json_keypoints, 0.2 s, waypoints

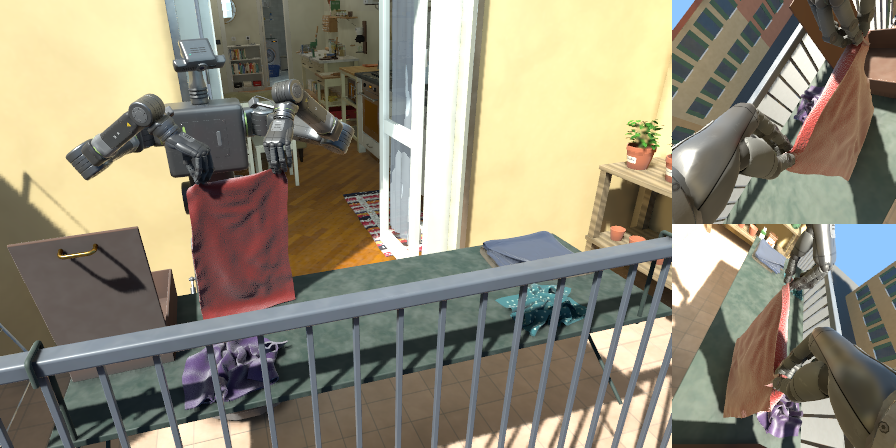R 497 -18 1199, 0 -1 -100, 25 97 -1, 2, tips 14 38 125, 17 53 126, 4 56 124, -12 46 120, -28 49 109. L 495 196 1202, 0 0 -100, -87 49 0, 0, tips 14 -37 125, 18 -53 126, 4 -52 126, -12 -47 122, -27 -49 109. Base. Camera 1814 49 1623, -88 21 -42, 25 97 -4
{"right": {"points": [497.2, -16.7, 1319.2, 494.0, -28.2, 1199.3, 499.4, -7.3, 1199.1], "thumb": [14.2, 37.8, 125.0], "index": [17.2, 53.0, 126.1], "middle": [3.9, 55.7, 124.5], "ring": [-12.1, 46.3, 120.2], "little": [-28.1, 49.2, 109.3]}, "left": {"points": [495.4, 195.7, 1321.7, 486.4, 201.0, 1201.8, 503.8, 191.2, 1201.7], "thumb": [14.0, -37.4, 124.9], "index": [18.1, -52.9, 126.1], "middle": [4.2, -51.9, 125.8], "ring": [-12.5, -46.9, 121.6], "little": [-27.3, -49.0, 109.1]}, "base": [0.0, 0.0, 0.000]}

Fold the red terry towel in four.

{"right": {"points": [497.1, -16.8, 1339.2, 494.1, -27.4, 1219.3, 499.4, -8.1, 1219.1], "thumb": [17.8, 64.0, 114.3], "index": [19.9, 36.3, 119.2], "middle": [4.0, 50.2, 123.0], "ring": [-12.2, 46.5, 120.4], "little": [-27.9, 50.2, 109.3]}, "left": {"points": [485.8, 198.2, 1341.7, 476.7, 203.5, 1221.8, 494.2, 193.8, 1221.7], "thumb": [17.9, -63.2, 114.2], "index": [19.3, -37.8, 120.1], "middle": [4.7, -45.0, 122.5], "ring": [-12.3, -47.3, 121.3], "little": [-27.9, -49.5, 109.5]}, "base": [0.5, -0.2, 0.000]}
